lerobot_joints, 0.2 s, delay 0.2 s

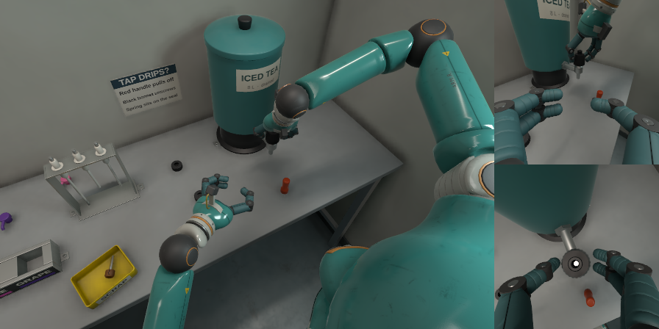R joints 110 75 -97 119 -110 80 20, 507 -290 164, 36 -29 -89, -63 -78 1, 49, tips 0 -34 145, 12 32 146, -12 32 146. L joints 45 31 -32 114 -110 44 -113, 459 -78 171, 26 -93 -27, -96 -27 0, 36, tips 0 27 130, 12 -26 130, -12 -26 131. Torso joints 449. Base. Camera 174 204 756, 41 -47 -78, -74 -67 1
{"right_j1.pos": 110.2, "right_j2.pos": 75.3, "right_j3.pos": -96.7, "right_j4.pos": 119.0, "right_j5.pos": -109.5, "right_j6.pos": 79.5, "right_j7.pos": 19.7, "right_grip.pos": 39, "right_thumb_x.pos": 0.0, "right_thumb_y.pos": -33.5, "right_thumb_z.pos": 145.1, "right_index_x.pos": 11.5, "right_index_y.pos": 32.3, "right_index_z.pos": 146.5, "right_middle_x.pos": -11.5, "right_middle_y.pos": 32.2, "right_middle_z.pos": 146.4, "left_j1.pos": 45.4, "left_j2.pos": 31.4, "left_j3.pos": -32.0, "left_j4.pos": 113.9, "left_j5.pos": -109.9, "left_j6.pos": 43.6, "left_j7.pos": -113.1, "left_grip.pos": 29, "left_thumb_x.pos": 0.0, "left_thumb_y.pos": 27.3, "left_thumb_z.pos": 129.6, "left_index_x.pos": 11.5, "left_index_y.pos": -25.9, "left_index_z.pos": 130.4, "left_middle_x.pos": -11.5, "left_middle_y.pos": -26.4, "left_middle_z.pos": 130.6, "t1.pos": 449.0, "forward.pos": 0.0, "left.pos": 0.0, "turn_left.pos": 0.0}

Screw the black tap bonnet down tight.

{"right_j1.pos": 108.3, "right_j2.pos": 88.3, "right_j3.pos": -98.3, "right_j4.pos": 120.5, "right_j5.pos": -103.3, "right_j6.pos": 56.1, "right_j7.pos": -34.3, "right_grip.pos": 39, "right_thumb_x.pos": 0.0, "right_thumb_y.pos": -33.7, "right_thumb_z.pos": 145.1, "right_index_x.pos": 11.5, "right_index_y.pos": 32.7, "right_index_z.pos": 146.5, "right_middle_x.pos": -11.5, "right_middle_y.pos": 32.4, "right_middle_z.pos": 146.4, "left_j1.pos": 45.0, "left_j2.pos": 31.3, "left_j3.pos": -32.2, "left_j4.pos": 113.4, "left_j5.pos": -109.7, "left_j6.pos": 43.4, "left_j7.pos": -113.5, "left_grip.pos": 29, "left_thumb_x.pos": 0.0, "left_thumb_y.pos": 27.2, "left_thumb_z.pos": 130.0, "left_index_x.pos": 11.5, "left_index_y.pos": -26.0, "left_index_z.pos": 130.3, "left_middle_x.pos": -11.5, "left_middle_y.pos": -26.0, "left_middle_z.pos": 130.5, "t1.pos": 450.7, "forward.pos": 0.0, "left.pos": 0.0, "turn_left.pos": 0.0}
